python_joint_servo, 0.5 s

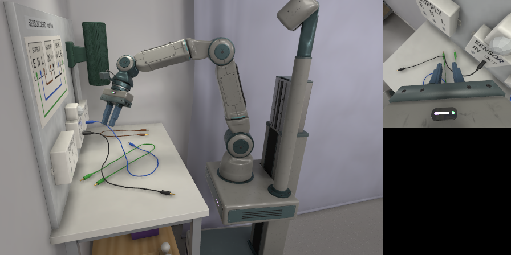R joints 10 10 4 97 33 59 -74, 580 49 204, 33 44 -84, 82 -58 1, 25. Torso joints 360. Base. Camera 411 929 507, -15 -93 -35, -99 14 3
arm.servo_j([0.167, 0.178, 0.066, 1.691, 0.569, 1.031, -1.299])
arm.gripper.move(0.025)
torso.move(0.360)
base.move(0.000, 0.000, 0.000)

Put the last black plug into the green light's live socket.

arm.servo_j([0.151, 0.190, 0.153, 1.667, 0.516, 1.278, -1.664])
base.move(0.000, 0.000, 0.001)
